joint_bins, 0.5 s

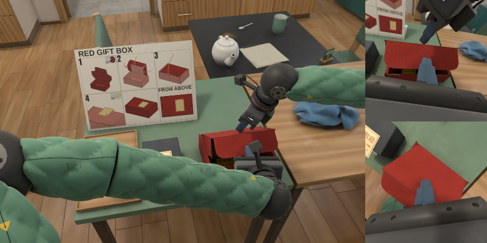R joints 114 40 -105 105 -78 66 16, 800 -86 964, 23 26 -94, 74 -68 -1, 0. L joints 121 22 -117 128 32 -74 114, 712 -79 960, 90 -20 -38, -22 -98 0, 0. Torso joints 468. Base. Camera 267 191 1566, 70 -13 -71, -20 -98 -2

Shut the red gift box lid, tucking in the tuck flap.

128 130 127 134 125 126 133 0 116 124 120 120 113 130 133 0 128 128 128 128
